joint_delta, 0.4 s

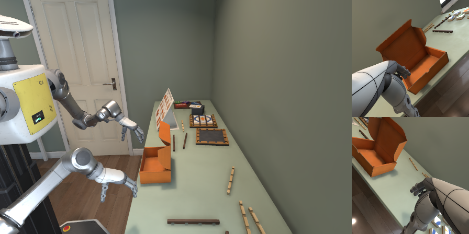R joints 7 48 -42 138 13 -79 49, 455 -222 934, -1 0 -100, 97 23 -1, 104, tips 9 -10 133, 25 113 134, 7 113 136, -12 114 131. L joints 0 33 -29 138 11 -86 32, 455 218 935, 0 0 -100, -98 22 0, 104, tips 9 10 133, 25 -113 135, 6 -112 136, -12 -113 131. Torso joints 836. Base. Camera 650 -844 1524, 7 92 -39, 100 -8 -2

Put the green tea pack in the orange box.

R501499499500500499500500t500501501i500500500m500500500r500500500 L500500501500501501500500t500500500i500500500r500500500 B503556499
